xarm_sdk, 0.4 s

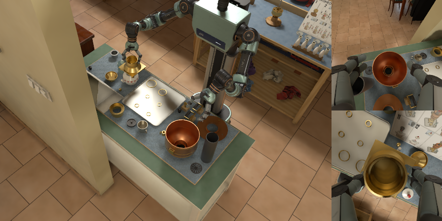R 482 -384 212, 23 13 -97, 49 -87 0, 76, tips 0 -50 145, 12 43 147, -12 43 146. L 660 274 389, 69 -17 -70, -25 -97 -1, 89, tips 0 54 146, 12 -52 147, -12 -52 147. Base. Camera 1520 755 1664, -48 -37 -80, -65 76 4
right.set_servo_cartesian([481.5, -383.6, 211.9, 179.9, -15.0, 29.6])
right.set_gripper_position(513)
right.move_thumb(0.0, -49.9, 145.4)
right.move_index(11.5, 43.5, 146.5)
right.move_middle(-11.5, 43.0, 146.4)
left.set_servo_cartesian([659.5, 274.5, 389.1, -179.1, -45.3, -15.4])
left.set_gripper_position(601)
left.move_thumb(0.0, 53.9, 145.6)
left.move_index(11.5, -52.4, 146.7)
left.move_middle(-11.5, -52.4, 146.7)
base.move(0.0, 0.0, 0.0)

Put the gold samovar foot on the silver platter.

right.set_servo_cartesian([486.5, -377.0, 214.5, 179.8, -14.8, 29.6])
right.set_gripper_position(412)
right.move_thumb(0.0, -22.9, 142.0)
right.move_index(11.5, 19.4, 142.7)
right.move_middle(-11.5, 20.0, 142.7)
left.set_servo_cartesian([664.9, 281.9, 384.2, -179.6, -45.2, -15.1])
left.move_thumb(0.0, 54.0, 145.6)
left.move_index(11.5, -52.2, 147.4)
left.move_middle(-11.5, -52.2, 147.4)
base.move(60.2, 75.8, 0.6)
